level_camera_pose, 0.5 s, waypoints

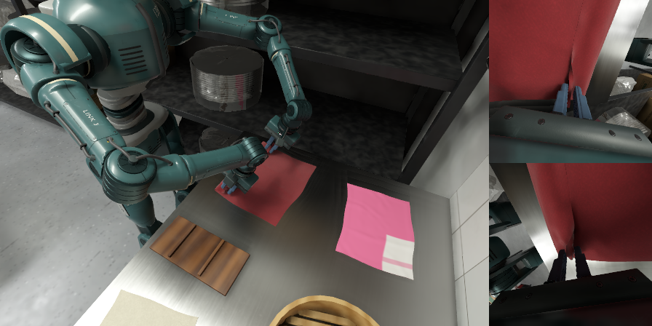R -34 637 558, -32 92 23, 76 39 -52, 17. L 112 635 754, -32 92 23, -76 -40 52, 12. Base. Camera 1522, 2 69 73, 100 -3 0
R491659390468592523576539448017 L528659438468592523424460552012 B500500500

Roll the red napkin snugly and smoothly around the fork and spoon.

R523657369499600500582501443039 L557656419499600502417498556039
